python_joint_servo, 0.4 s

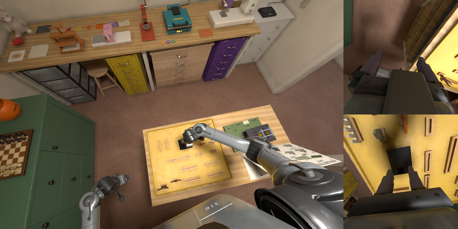R joints 9 29 -49 83 -50 -55 16, 307 -179 103, 0 0 -100, -98 19 0, 40. L joints -25 19 3 103 -57 -67 65, 241 300 158, 0 0 -100, 7 -100 0, 93. Torso joints 724. Base. Head -23 69. Camera 212 -22 1051, 33 -14 -93, -39 -92 0
right.servo_j([0.153, 0.511, -0.847, 1.444, -0.873, -0.968, 0.272])
right.gripper.move(0.040)
left.servo_j([-0.433, 0.339, 0.051, 1.791, -1.002, -1.176, 1.129])
left.gripper.move(0.093)
torso.move(0.724)
base.move(0.000, 0.000, 0.000)
head.move(-0.400, 1.200)

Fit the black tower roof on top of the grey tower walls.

right.servo_j([0.161, 0.502, -0.879, 1.403, -0.812, -0.943, 0.233])
left.servo_j([-0.433, 0.339, 0.052, 1.791, -1.003, -1.176, 1.129])
